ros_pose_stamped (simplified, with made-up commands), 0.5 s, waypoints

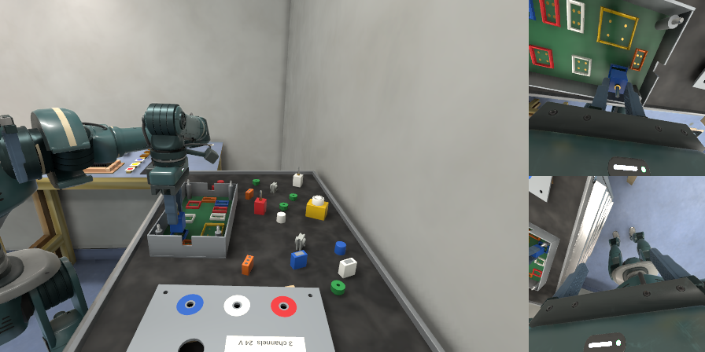R 284 52 1300, 0 0 -100, 0 -100 0, 110. L 299 340 1149, 0 0 -100, 69 -72 0, 26. Base. Camera 799 80 1457, -63 69 -37, 73 68 3
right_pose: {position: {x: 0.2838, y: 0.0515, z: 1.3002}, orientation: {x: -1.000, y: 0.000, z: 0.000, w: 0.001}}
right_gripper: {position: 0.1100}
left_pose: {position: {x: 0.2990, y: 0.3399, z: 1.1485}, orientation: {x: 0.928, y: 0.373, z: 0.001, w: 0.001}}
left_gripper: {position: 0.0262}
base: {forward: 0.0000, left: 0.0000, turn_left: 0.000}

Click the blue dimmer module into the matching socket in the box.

right_pose: {position: {x: 0.2837, y: 0.0516, z: 1.3002}, orientation: {x: -1.000, y: 0.000, z: 0.000, w: 0.001}}
left_pose: {position: {x: 0.2989, y: 0.3405, z: 1.1160}, orientation: {x: 0.929, y: 0.369, z: 0.001, w: 0.001}}
left_gripper: {position: 0.0135}
base: {forward: -0.0002, left: -0.0002, turn_left: 0.000}
